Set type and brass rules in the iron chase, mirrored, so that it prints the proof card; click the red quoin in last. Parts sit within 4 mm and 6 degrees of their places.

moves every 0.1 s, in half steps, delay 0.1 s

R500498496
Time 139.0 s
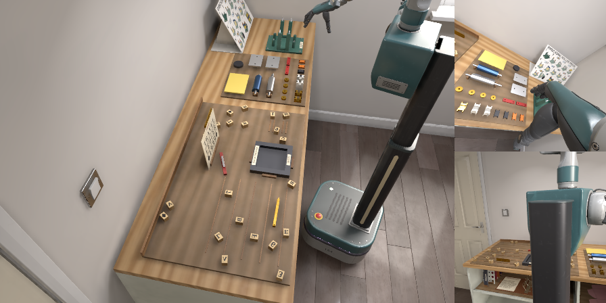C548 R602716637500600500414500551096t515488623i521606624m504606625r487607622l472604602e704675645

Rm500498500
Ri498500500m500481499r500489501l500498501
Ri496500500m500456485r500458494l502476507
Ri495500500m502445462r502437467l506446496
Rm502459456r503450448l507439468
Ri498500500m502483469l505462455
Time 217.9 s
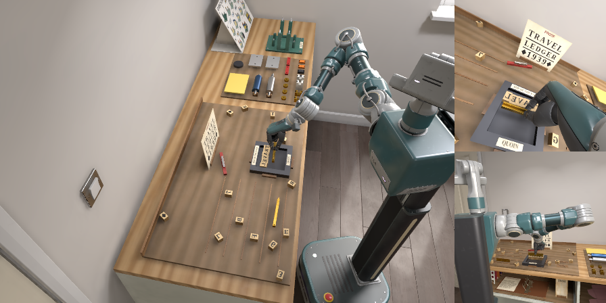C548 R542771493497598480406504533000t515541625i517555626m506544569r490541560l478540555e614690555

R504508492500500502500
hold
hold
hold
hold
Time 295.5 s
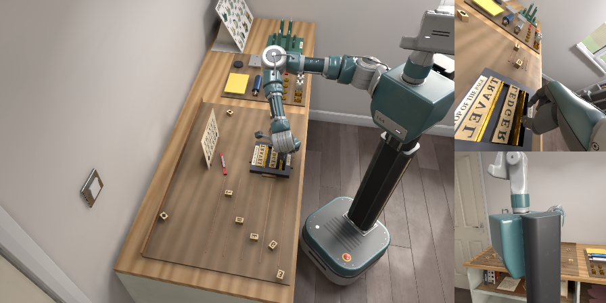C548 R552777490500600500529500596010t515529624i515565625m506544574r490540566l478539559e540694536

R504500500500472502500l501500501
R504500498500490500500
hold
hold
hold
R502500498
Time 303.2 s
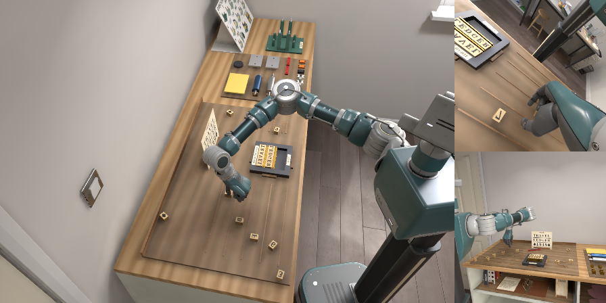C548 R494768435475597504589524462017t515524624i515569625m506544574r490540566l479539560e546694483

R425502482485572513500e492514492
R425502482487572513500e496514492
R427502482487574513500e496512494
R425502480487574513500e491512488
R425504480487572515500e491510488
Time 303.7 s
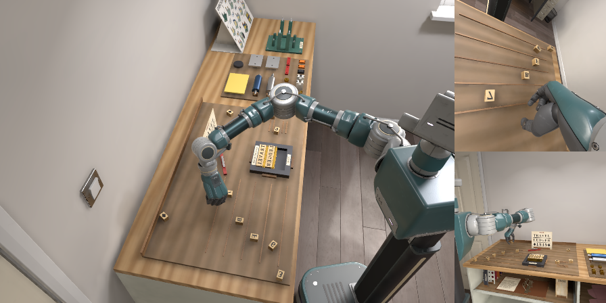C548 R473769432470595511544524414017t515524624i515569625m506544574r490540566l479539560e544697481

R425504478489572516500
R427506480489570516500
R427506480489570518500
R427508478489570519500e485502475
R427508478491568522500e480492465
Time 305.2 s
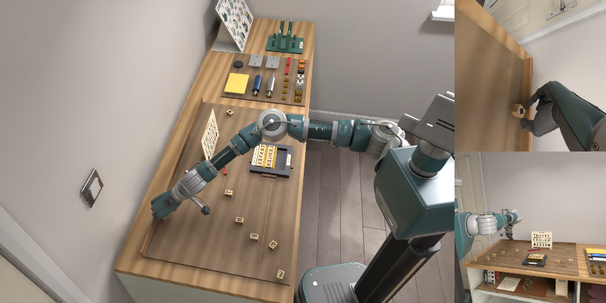C548 R432777424466586537427500432017t515524624i515569625m506544574r490540566l479539560e533700456

R504498496500498500500
hold
hold
hold
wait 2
R506498498
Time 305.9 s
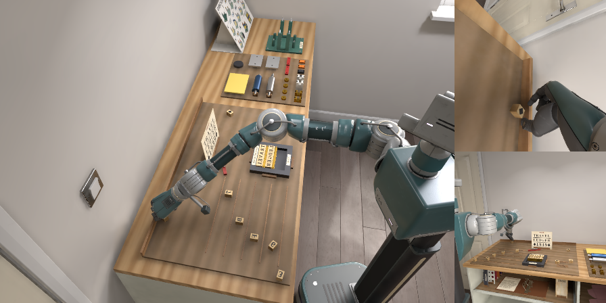C548 R432777423465587536427500431017t515524624i515569625m506544574r490540566l479539560e533700456

R508498498
hold
hold
R504498498
R504500498
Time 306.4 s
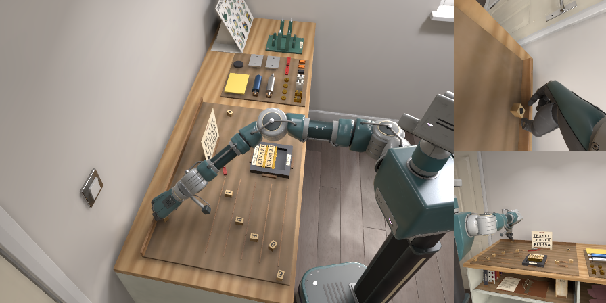C548 R432777424465587536427500431017t515524624i515569625m506544574r490540566l479539560e533700457

R510508496500502500500
R514516495502502500500
R514520495e500520498
R508522496t500503500i500498500e502530498
Rt500506500i500495500
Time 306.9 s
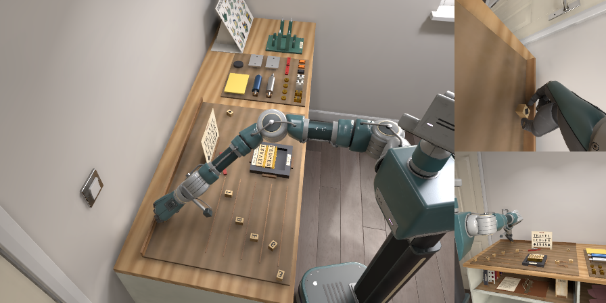C548 R434782423466586537427500432015t515526624i515568625m506544574r490540566l479539560e534703457

R504506498
Rt500505500i500495500
Rt500504500i500495500
Rt500502499i500497499
Rt501506498i501494498m500500498r500501498l500500498
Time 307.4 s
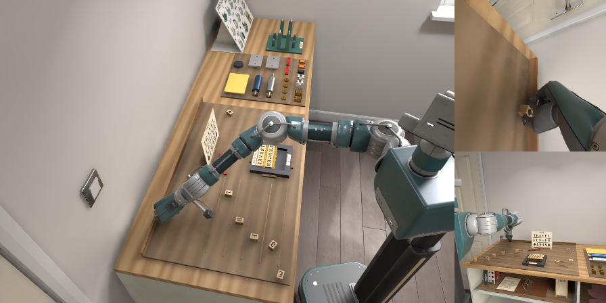C548 R434782423466586537427500432008t515531625i515563626m506544574r490540566l479539560e534704457

Rt501508497i501492497m500500497r500500497
R504496498m500500497r500500497l501500497
R504488498m500500497r500500497
R506474500m500500497r500500497l501501497
R514452505502500498500m500500497r500500497
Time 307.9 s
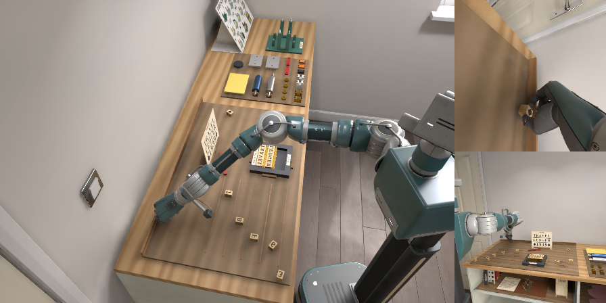C548 R434780423466586537427500432007t515531624i515562625m506544570r490540562l479540556e534702458

R525434513504500494500
R556436535513496489500m500500497r500501497l500500498
R589456556519492483500e534438576
R611474571519488483500
R619484574517486485500m500500497r500501498l500501498e561470601
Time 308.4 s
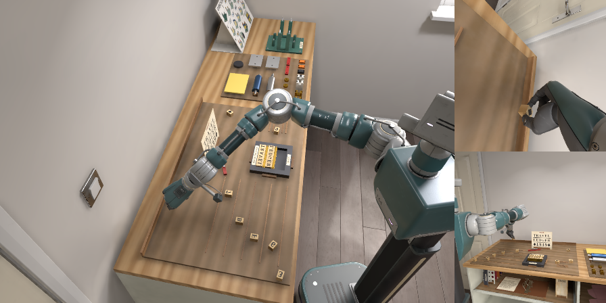C548 R453767436472585546432516428007t515531624i515562625m506544566r490541558l479540553e541688474

R620490578513482489500e577496612
R620494578506478494500e591504612
R622498580500472498500m500501499r499501499l500501499
R624502580496468500500e629526608
R620504580490466504500e647538599
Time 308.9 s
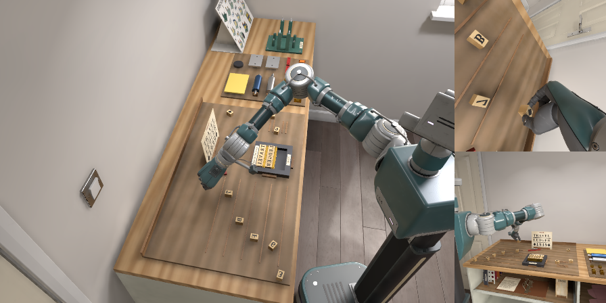C548 R483766456464584540451520415007t515531624i515562625m507545563r490542556l478542551e567689503

R614508578484464505500e656542582
R601512569480466505500
R585516558480468505500
R568520547482472505500
R546530534486480503500
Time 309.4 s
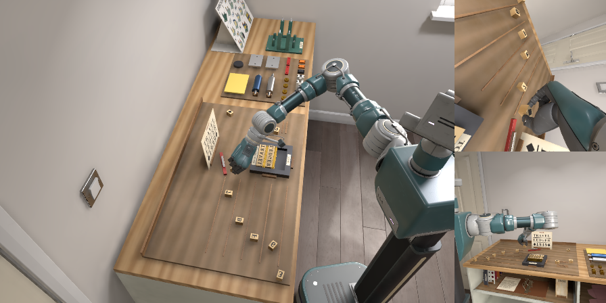C548 R504769470452586517474504404007t515531624i515562625m507545563r490542556l478542551e600698517

R527538521492490502500
R512540509
R504536500
R502532498500500500500
R502526498
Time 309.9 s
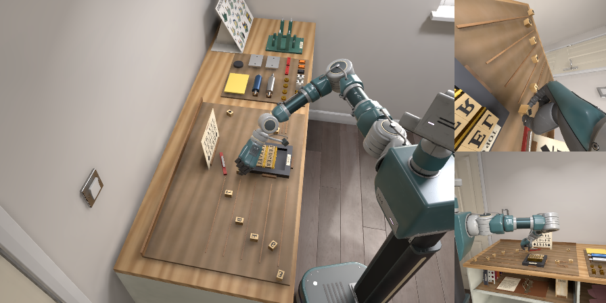C548 R507780473451587511479500402007t515531624i515562625m507545563r490542556l478542551e601698517

R504518498
R504508496t500505499i501496499r500501500
Rt500501500i500499500r500501500
R502498498t500499500i500501500r500499500
Rt500498500i500501500r500499500
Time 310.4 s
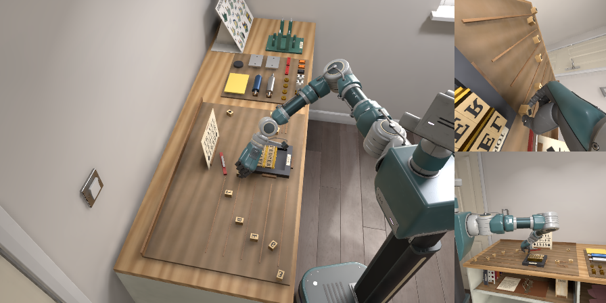C548 R507782473451587511479500402009t515530624i515563625m507545563r490542556l478542551e599698517

Rt500498500i500502500
hold
Rm500500501r500500501l500500501
Rt500499500i500502500m500498504r500499502l500498504
Rt500498500m500497505r500499506l500499503
Rm500500505l501498505
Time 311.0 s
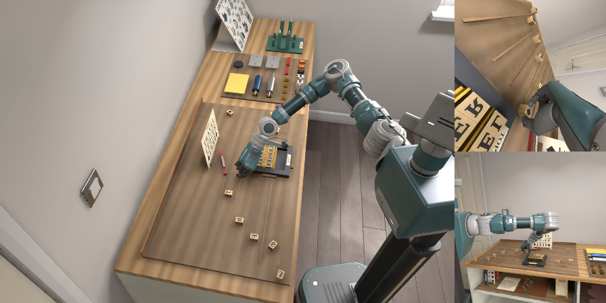C548 R507782473451587511479500402012t515528624i515566625m507544565r490541558l478541553e599698517

Rm500500504l500500503
Rr500500502l500500503
Rm500500502r500500502l500500502
Rm500500502r500500502
Rm500500502r500500502
R500496496m500500502r500500502l501500501
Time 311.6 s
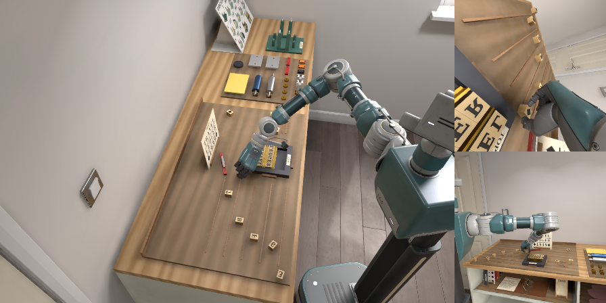C548 R507782473451587511479500402013t515527624i515567625m507543571r490540564l478540558e599698517

Rm500500502
hold
Rm499501502l500499501
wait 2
R502490496
R502480496
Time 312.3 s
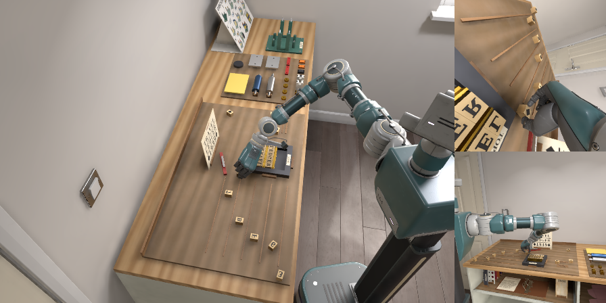C548 R506782473451587511479500402014t515527624i516567625m506544574r490540566l478539560e599698517

R502466498500490498500
R502456500500476492500t500497500i499503500
R498462502501448482500t500493500i499506500
R496478502501422474500
R490490500503408470500
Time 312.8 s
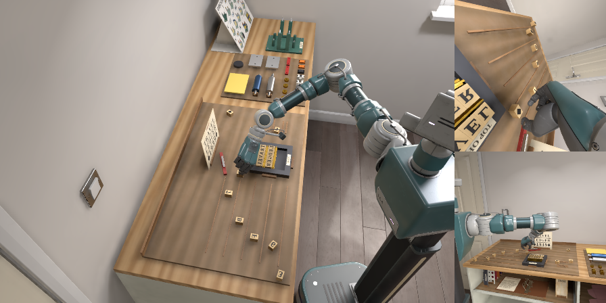C548 R507774473460591497512502401022t515521624i515572625m506544574r490540566l478539560e592697515

R490494498510404468500
R492496496515404471500
R494498494521404473500
R496502494525408477500
R496504494525414481500e406498419
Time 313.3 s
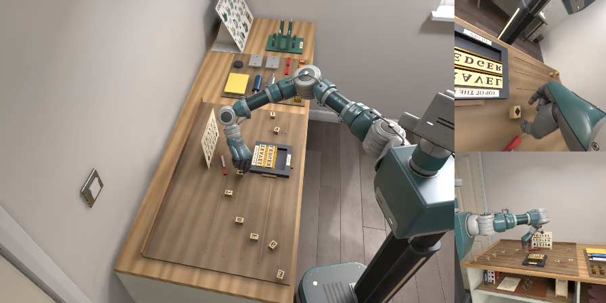C548 R505773472489599488577501437023t515520624i515573625m506544574r490540566l478539560e561696499

R498506496523430487500
R500506496518448493500
R504506498512470497500
hold
R502500498
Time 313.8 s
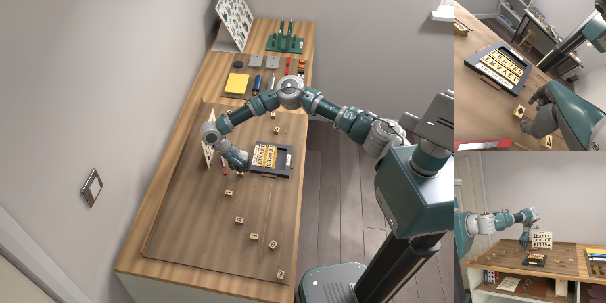C548 R505775472500600500598500479023t515520624i515573625m506544574r490540566l478539560e552695490

hold
hold
hold
hold
R506512504500502502500
R508526508498504502500
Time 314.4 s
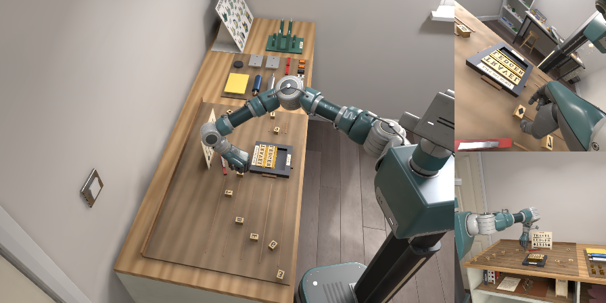C548 R505777472499600500598501478023t515520624i515573625m506544574r490540566l478539560e552695490

R508530506
R504524500t500502500i500497500e492510492
R502514498t500508500i500495500
Rt500509500i500495500
Rt500503501i500495500
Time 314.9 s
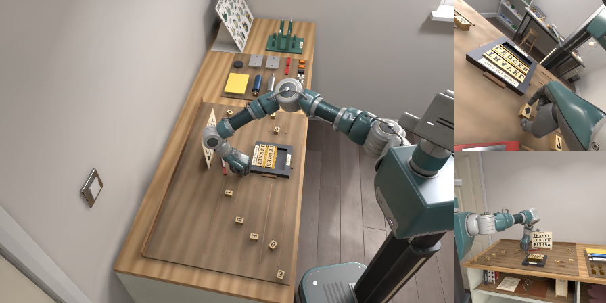C548 R505781473499600499597500477014t515527624i515569625m506544574r490540566l478539560e551697490

Rt500502501i500495500
Rt500501500i500497500
Rt501505498i501495498m500500497r500500498l501501498
Rr500500497
Rt501508499i501493499m500500497l501500497
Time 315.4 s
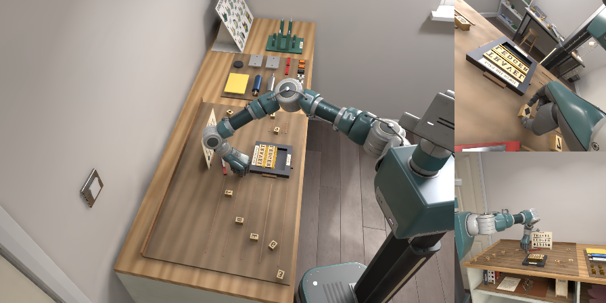C548 R505781473499600499597501477013t515527624i516566625m506544572r490540564l479540558e551697490

R504488498m500500497r500500497l500500498
R504476498t500507499m500500497r500500497l500500498
R506452498i500493498m500500497l500500498
R518434499
R560438507m500500498r500501498l500501498e554468551
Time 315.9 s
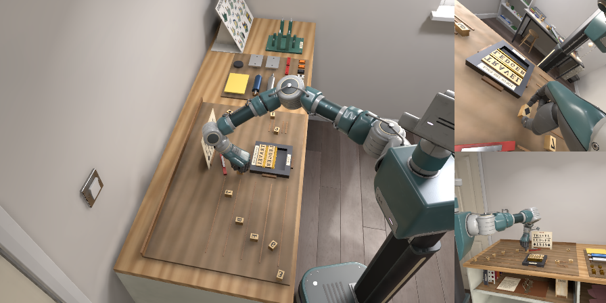C548 R507773473499600499597501477013t515527625i515566625m506544568r490540561l479540555e554694493

R605458513500498500500e585474572
R633478516500498500500e604494579
R635490514500498500500e613508571
R627502514e605518557
R612510511500498498500
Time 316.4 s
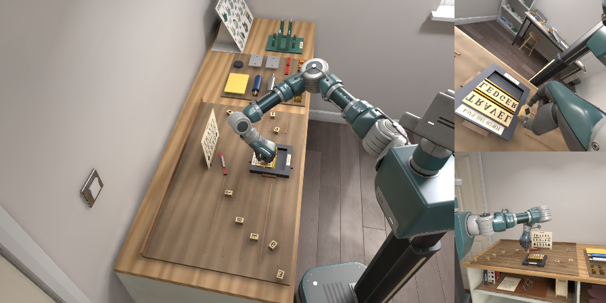C548 R537767477498600499598502479013t515527625i515566625m506544567r490541559l478541554e580692511

R580520506
R548526502
R520520501
hold
R502500498
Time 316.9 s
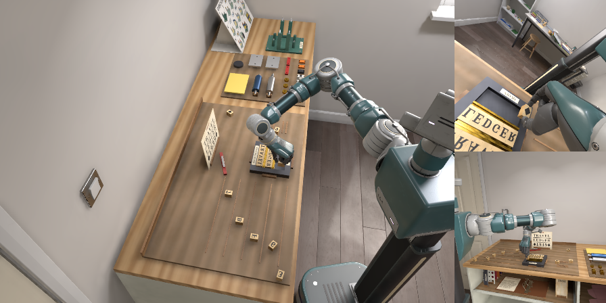C548 R548772479499600500598501479013t515527624i515566625m506544567r490541559l478541554e589695515

hold
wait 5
R502500500
hold
hold
hold
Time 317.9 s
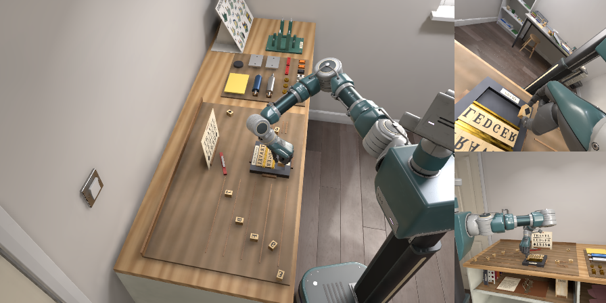C548 R548772479499600499598501479013t515527624i515566625m506544567r490541559l478541554e589695515

R502514496502500500500
R504530496504500500500
R504534496
R502526498
R502516496
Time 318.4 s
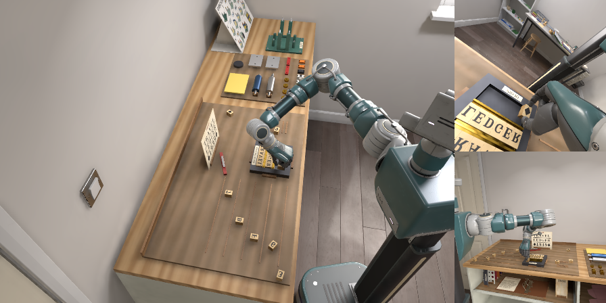C548 R548778478499600501598501479013t515527624i515566625m506544567r490541559l478541554e587695514

R504508494
R504502492
Rt500505499i501495499
Rt500502500i500498500
Rt500499500i500501500
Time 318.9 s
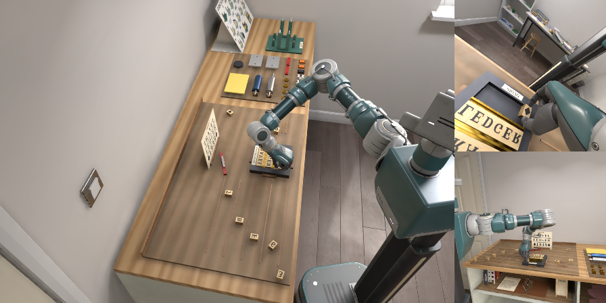C548 R548779478499600501598501479013t515527625i515567626m506544567r490541559l478541554e586696513

Rt500499500i500501500
Rt500498500i500502500
Rt500498500i500502500
Rt500496500i500503500
Rm500500502r500500502l500500502
Rm500501503r500498503l500499504
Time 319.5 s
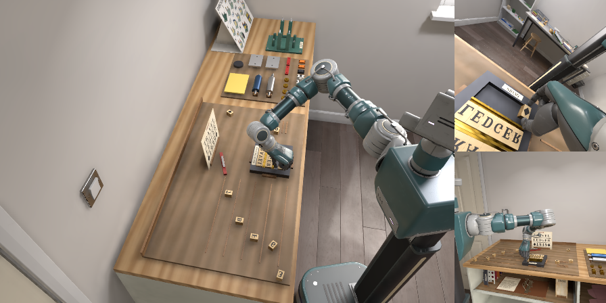C548 R548779478499600501598501479020t514523625i515571626m506544567r490541559l478541554e586696513

Rm500501503r500498503
Rt501499500m500500502r500500502
Rm500500502
Rr500501501
Rm500500501r500500501
Rm500499501
R502498498
R502490498
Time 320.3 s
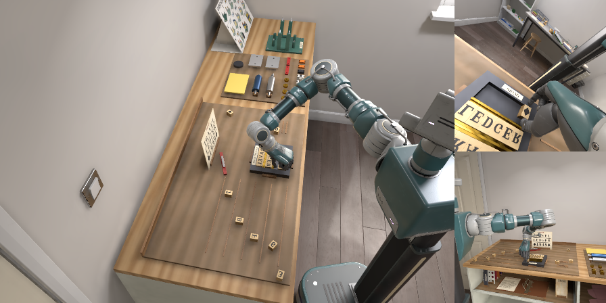C548 R548779478499600501598501479020t515522625i515571626m506544571r490540563l478540558e586696513

R502478496500504502500
R501464482502512506500m500500501r500500501
R498458462504524510500t500498500i500502500m500500502r500500502l501500501
R493462436507542516500
R488472415509558520500
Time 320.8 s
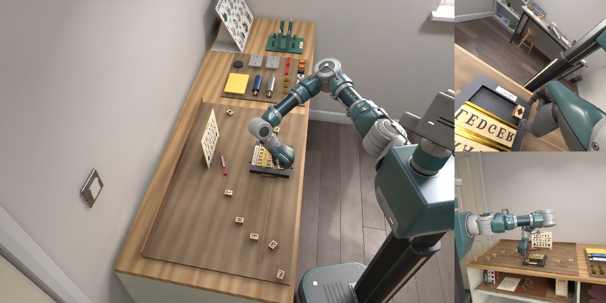C548 R547772473494600503594507468022t515521625i515573626m506543573r490540565l479540558e590695515

R487482405511566521500m500500501l500500501
R485488401511568517500r500500501
R483492399509568512500
R481494399508570508500
R481496399506570506500
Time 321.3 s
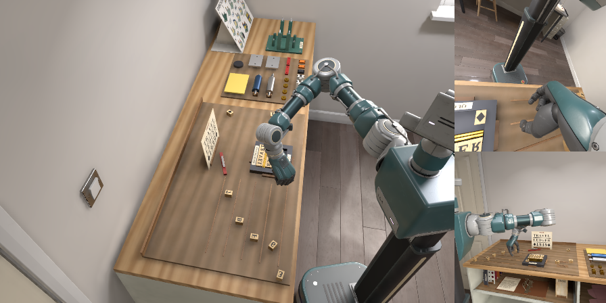C548 R542768447487597521554525420023t515520625i515574626m506543574r490540566l479540559e583694512

R481498399504570502500e441484473
R481500401498570502500e442486467
R481502401494570502500
R481506403490570502500
R481506405488570501500
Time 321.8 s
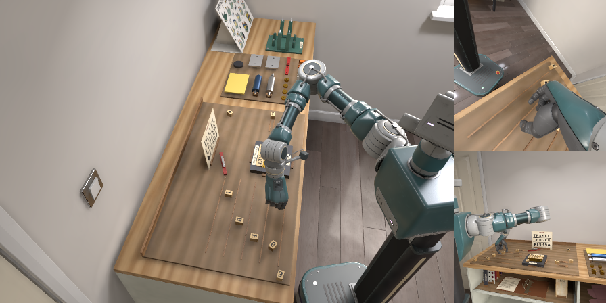C548 R537768424499597525503525403023t515520625i515574626m506543574r490540566l479540559e568691504

R482510407484570503500
R482514409482568507500
R486518415479562511500
R488522423479556513500
R493526442483542511500e479568477
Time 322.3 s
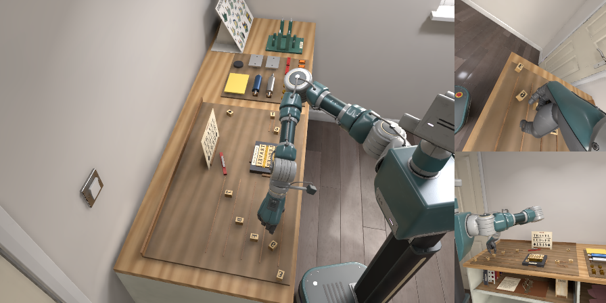C548 R533771401505600508448509415023t515520625i515574626m506543574r490540566l479540559e556696495

R496528462490528510500e487560481
R499520482494516506500
R500508492
hold
hold
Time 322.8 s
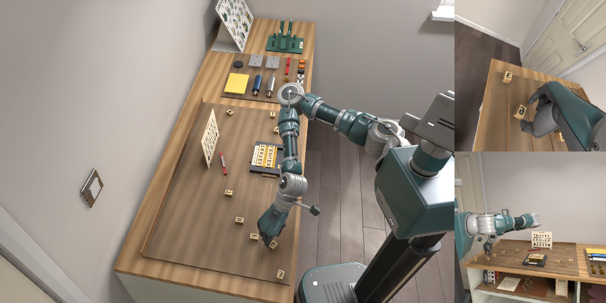C548 R531776394501600500433500426023t515520625i515574626m506543574r490540566l479540559e554704492

hold
R504510492502498502500
R507520486
R507526488
R504524496500498500500t500503500i500496500
R502514500t500506500i500494500
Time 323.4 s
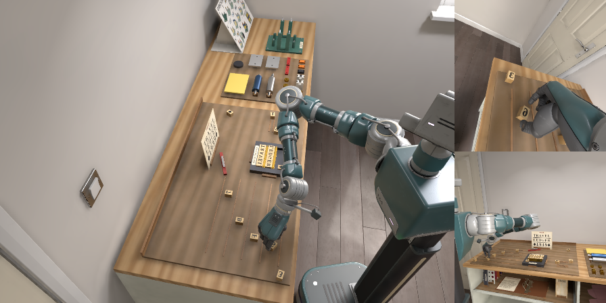C548 R532780392500600501433500425023t515520625i515574626m506543574r490540566l479540559e553708490

Ri500494500
R502500498t500505500i500493500
Rt500505500
Rt500503499i500495499r500500499
R502498498t500506498i501493498m500500497r500500497l500500498
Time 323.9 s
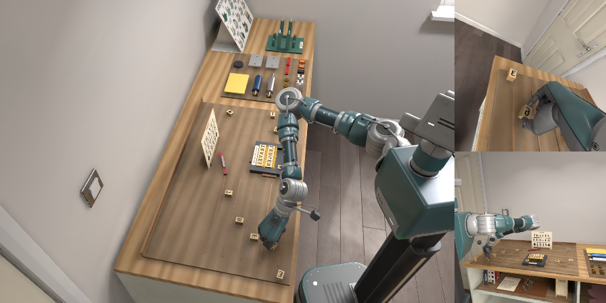C548 R532781393500600500434500425013t515526625i515566626m506543574r490540566l479540559e553708490

R502490498i501494498
R502478498t501508498i501493498m500500497r500500497l501500497
R504456504502496500500m500500497r500500497
R505440516504490498500t500507499m500500497r500500497l500500498
R508444544512470493500
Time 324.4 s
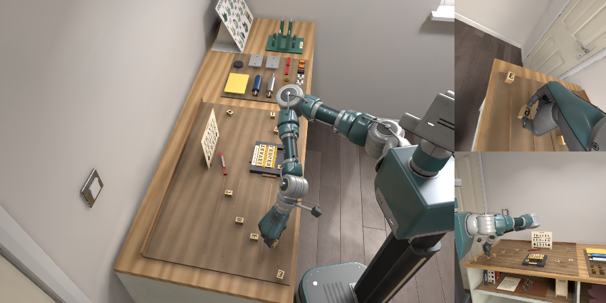C548 R532772395501600503438503421013t515527624i515565625m506543569r490540561l479540555e554703492

R515460569519452487500m500500498r500501498l500501498
R516474585521440489500
R520482589518436491500
R520486591516436493500
R522490591514436495500e554492537
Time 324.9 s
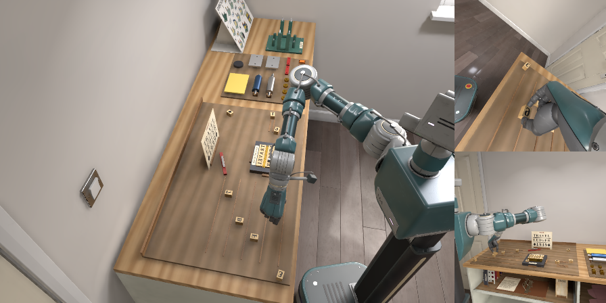C548 R537766418502598520486520403013t515527624i515565625m506543567r491541559l479541554e566692503

R522492593512434499500e556498535
R523496595510434500500e562504537
R523498597506434500500e564510533
R521498599502434500500e567510531
R521498599498434498500
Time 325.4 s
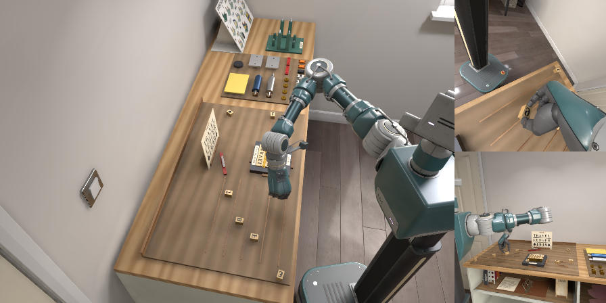C548 R541765443488597522541525412013t515527624i515565625m506543567r491541559l479541554e582693512

R521500601496434496500
R521504601494434492500
R519504601492434490500t502508499m500501499r499501499
R519506599493436486500
R517508599493436484500
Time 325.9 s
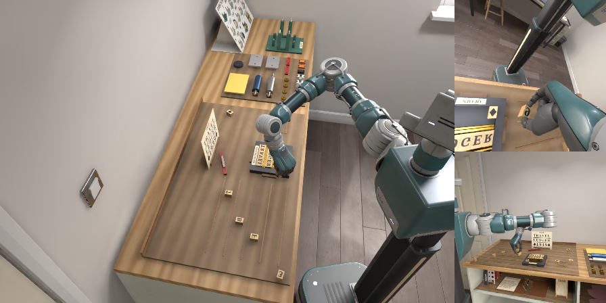C548 R546765466486599508581516444013t516527625i515565625m506544566r490541559l479541554e595696516

R516512593493440480500
R514516581493448480500
R511524557497464484500
R506528534500478490500
R505520514502490494500
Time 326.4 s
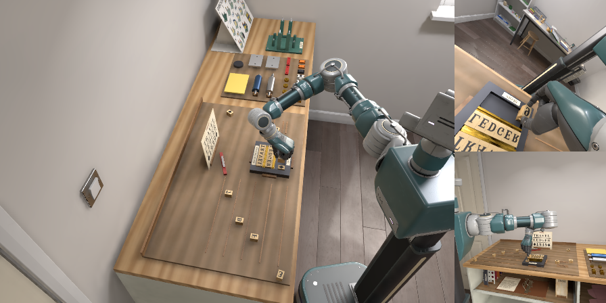C548 R549771483499600499598501479013t516527625i515565625m506544566r490542559l479541554e593697516

hold
hold
Rt500507498
R502500500
hold
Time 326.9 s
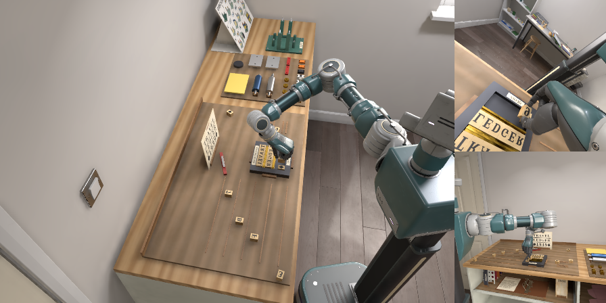C548 R549772484500600500598500479013t516527625i515565625m506544566r490542559l479541554e593697516

hold
hold
R504504496500498502500
R506510496498496504500
R506518498
R504524498
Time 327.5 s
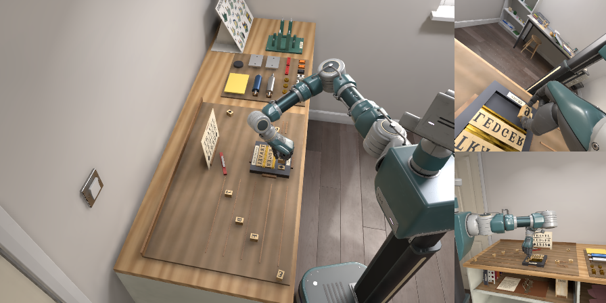C548 R549773484498600499598501481013t516527625i515565625m506544566r490542559l479541554e593697516

R502526498
R502524498
R504516496
R506508492
R504502492
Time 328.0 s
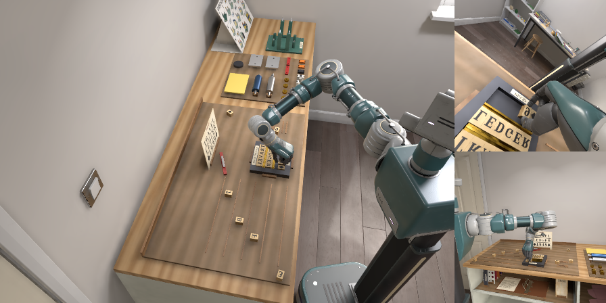C548 R550779483498600499598502481013t516527625i515565625m506544566r490542559l479541554e591697515

R502500494t499506499i500495499
Rt500502500i500498500
Rt500499500i500501500
Rt500499500i500501500
Rt500498500i500502500
